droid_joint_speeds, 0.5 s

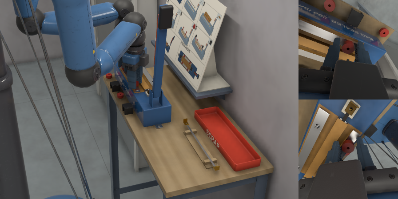R joints -35 -1 101 0 -100 90, 365 -12 96, 0 0 -100, -82 -58 0, 33. L joints -18 -5 105 0 -100 -157, 387 116 96, 0 0 -100, -9 100 0, 33. Torso joints 819. Base. Camera -326 -1362 974, 41 74 -53, 88 -48 0

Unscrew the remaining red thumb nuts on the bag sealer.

[0.00, 0.00, 0.00, 0.00, 0.00, 0.00, 0.86, 0.00, 0.00, 0.00, 0.00, 0.00, 0.00, 0.89, 0.000, 0.000, 0.000, 0.000]
